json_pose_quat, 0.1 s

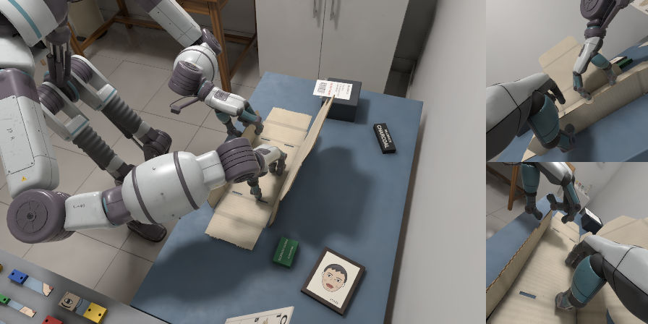R 722 -144 23, 8 0 -100, 15 99 1, 75, tips 21 10 153, 30 106 154, 6 105 154. L 621 -24 60, 50 -3 -87, -86 3 -50, 34, tips 23 -21 139, 24 -95 140, 9 -54 93. Base. Camera 973 -712 881, -31 55 -78, 91 40 -8
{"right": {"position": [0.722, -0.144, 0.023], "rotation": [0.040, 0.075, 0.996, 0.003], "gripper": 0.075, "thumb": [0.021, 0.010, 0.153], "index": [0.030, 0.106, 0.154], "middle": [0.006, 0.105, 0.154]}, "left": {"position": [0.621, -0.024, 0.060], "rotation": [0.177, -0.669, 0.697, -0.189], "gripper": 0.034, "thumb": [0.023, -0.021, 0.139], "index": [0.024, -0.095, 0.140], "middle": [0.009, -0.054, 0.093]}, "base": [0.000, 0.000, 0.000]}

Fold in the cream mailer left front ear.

{"right": {"position": [0.722, -0.146, -0.003], "rotation": [0.039, 0.080, 0.996, 0.003], "gripper": 0.060, "thumb": [0.026, 0.014, 0.154], "index": [0.029, 0.105, 0.155]}, "left": {"position": [0.625, -0.024, 0.057], "rotation": [0.176, -0.669, 0.697, -0.188], "thumb": [0.023, -0.020, 0.138], "middle": [0.009, -0.054, 0.092]}}
